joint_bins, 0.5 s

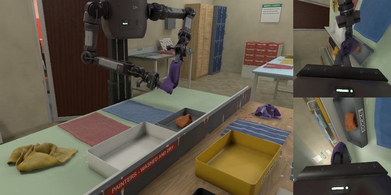R joints -6 11 -43 93 10 -15 -64, 486 60 191, 78 48 -40, -50 10 -86, 4. L joints 42 90 -83 129 -1 1 147, 424 180 328, 56 -64 -52, -30 43 -85, 6. Torso joints 945. Base. Camera 1564 -671 562, -83 46 -31, 49 87 0

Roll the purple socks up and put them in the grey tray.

117 115 145 127 118 136 173 11 117 123 119 118 145 139 116 12 128 128 128 128
